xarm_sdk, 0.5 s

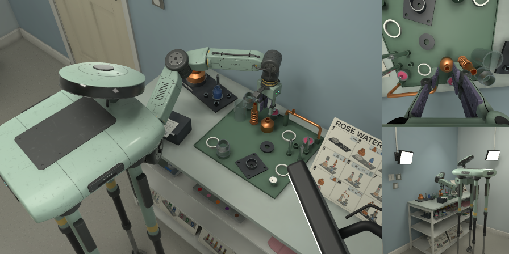R 737 -149 156, 0 0 -100, 0 100 0, 31. Base. Camera -257 -909 1442, 41 53 -75, 74 -67 -7
arm.set_servo_cartesian([736.9, -148.7, 156.1, 179.8, -0.2, 179.9])
arm.set_gripper_position(222)
base.move(0.0, 0.0, 0.0)

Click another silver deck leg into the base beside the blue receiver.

arm.set_servo_cartesian([720.0, -268.1, 146.8, 180.1, -0.1, 179.9])
base.move(0.0, 0.1, 0.0)
